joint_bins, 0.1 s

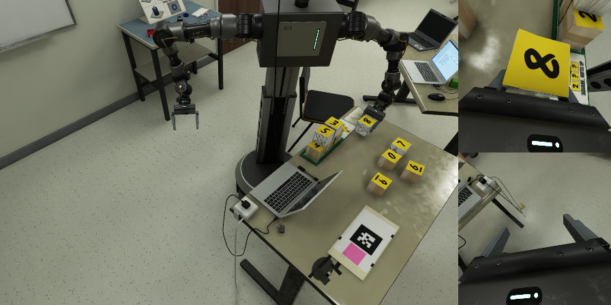R joints -55 88 -36 109 52 -9 -109, 273 -564 200, 77 4 -64, 5 -100 0, 110. L joints -49 59 -12 82 -11 34 -164, 153 489 65, 49 -56 -67, -75 -66 0, 78. Torso joints 922. Base. Camera 1428 -369 1259, -67 2 -74, 3 100 0

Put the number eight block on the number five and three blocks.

128 128 128 128 128 128 128 255 115 136 132 141 140 124 137 166 128 128 128 128
